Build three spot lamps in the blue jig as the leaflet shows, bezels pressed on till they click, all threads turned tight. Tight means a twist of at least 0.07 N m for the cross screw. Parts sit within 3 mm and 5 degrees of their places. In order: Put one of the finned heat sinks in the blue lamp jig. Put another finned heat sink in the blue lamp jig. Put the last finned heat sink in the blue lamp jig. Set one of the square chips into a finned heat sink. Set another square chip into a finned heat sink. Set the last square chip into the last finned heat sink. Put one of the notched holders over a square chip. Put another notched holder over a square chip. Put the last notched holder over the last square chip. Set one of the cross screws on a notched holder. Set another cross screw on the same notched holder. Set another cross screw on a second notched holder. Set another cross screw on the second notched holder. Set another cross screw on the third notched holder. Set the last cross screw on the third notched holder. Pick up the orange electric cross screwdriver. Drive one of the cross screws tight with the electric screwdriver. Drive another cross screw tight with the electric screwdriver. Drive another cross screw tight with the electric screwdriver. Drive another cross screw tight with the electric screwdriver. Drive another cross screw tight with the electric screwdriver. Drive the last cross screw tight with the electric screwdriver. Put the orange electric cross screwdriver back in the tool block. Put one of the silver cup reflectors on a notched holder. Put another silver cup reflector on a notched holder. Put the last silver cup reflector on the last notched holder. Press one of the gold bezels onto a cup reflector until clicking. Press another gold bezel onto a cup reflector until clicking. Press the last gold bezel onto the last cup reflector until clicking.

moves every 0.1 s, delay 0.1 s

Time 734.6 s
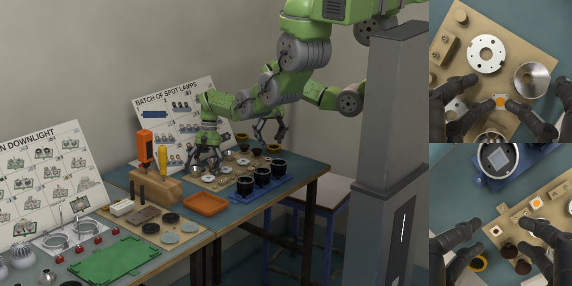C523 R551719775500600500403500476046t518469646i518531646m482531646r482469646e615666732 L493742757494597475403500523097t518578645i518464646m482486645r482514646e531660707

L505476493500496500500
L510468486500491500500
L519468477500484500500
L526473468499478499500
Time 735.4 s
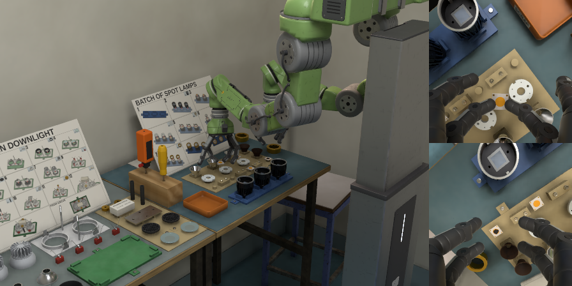C523 R551719775500600500403500476046t518469646i518531646m482531646r482469646e615666732 L508724739504597476402499480099t518579645i518464646m482486645r482514646e541666685

L535496456498469498500
L534497459499471498500
L528501465499476499500
L521504474499482499500
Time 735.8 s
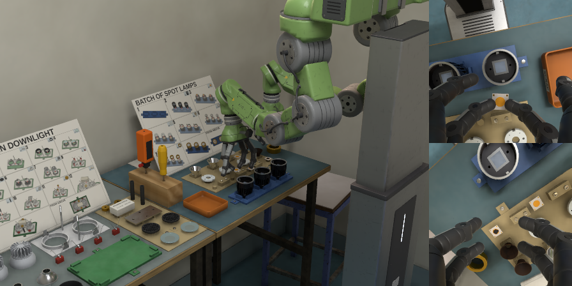C523 R551719775500600500403500476046t518469646i518531646m482531646r482469646e615666732 L522722720514597481420500440099t518579645i518464646m482486645r482514646e551665665

L512506485499489498500
L505506494
L502504499
L501501500499500500500
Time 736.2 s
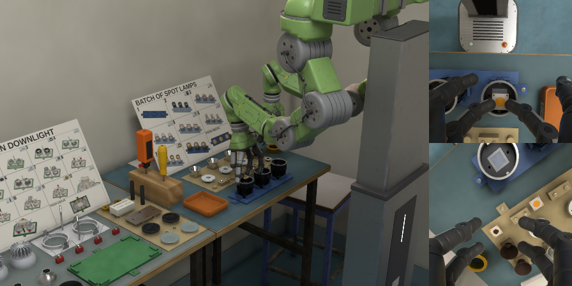C523 R551719775500600500403500476046t518469646i518531646m482531646r482469646e615666732 L528724713519597483433500426099t518579645i518464646m482486645r482514646e555664657

R501499499
hold
hold
hold
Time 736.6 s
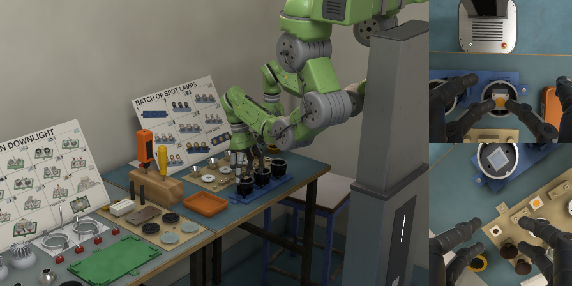C523 R551719775500600500403500476046t518469646i518531646m482531646r482469646e615666732 L528724713519597482433500426099t518579645i518464646m482486645r482514646e555664658

hold
L501501499
L501503499
L501506499
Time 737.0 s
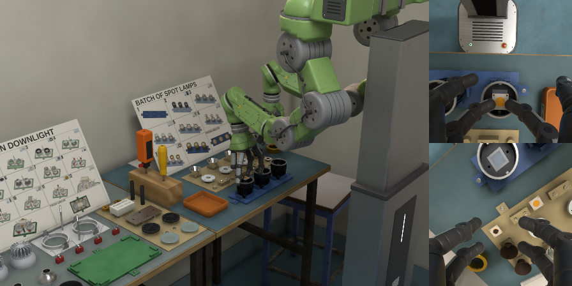C523 R551719775500600500403500476046t518469646i518531646m482531646r482469646e615666732 L528725713519597482433500426099t518579645i518464646m482486645r482514646e555665658

L501507499
L501505499
L501503500501499500500
hold
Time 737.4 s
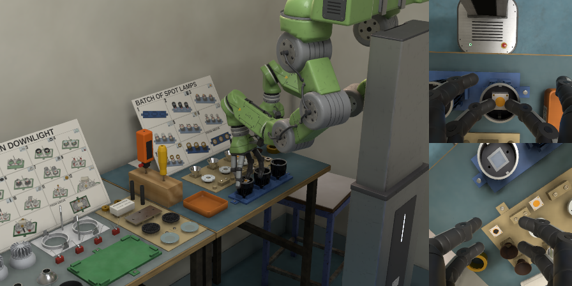C523 R551719775500600500403500476046t518469646i518531646m482531646r482469646e615666732 L529728713519597482433500426099t518579645i518464646m482486645r482514646e555666657

hold
hold
Lm500498499r500503500
hold
hold
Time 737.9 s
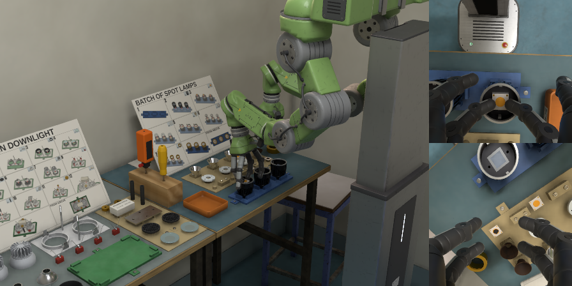C523 R551719775500600500403500476046t518469646i518531646m482531646r482469646e615666732 L529728713519597483433500426099t518579645i518464646m482486645r482514645e555666657

Lm500497501
Lm500499501r500500501
Lm500500501
hold
Lm500500501
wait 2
R496502502499504500500t500505500i500495500m500495500r500505500 L501496499t500490501i500505500m500493500r500507500
R489506506498509500500t500511500i500490500m500489500r500511500 L499491499500500501500t500484501i500511500
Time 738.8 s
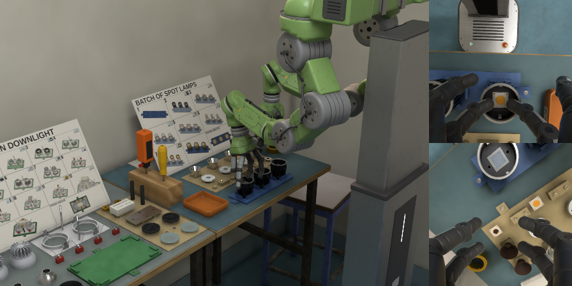C523 R551719775500600500403500476046t518469646i518531646m482531646r482469646e615666732 L529728713519597483433500426099t518579645i518464646m482484646r482516646e555666657

R476512514495518499500t500512500i500489500m500488500r500512500 L492487497501500502500t500485500i500512500m500494500
R465518520491527500500t500510500i500489500m500490500r500510500 L483484494503500504500t500486500i500505500
R457522524490533501500t500509497i500487496m500487496r500513496 L469487490506500507500t500486500i500505500
R455524526490535502500t500501500i500499500m500499500r500501500 L459491487508501509500t500484500
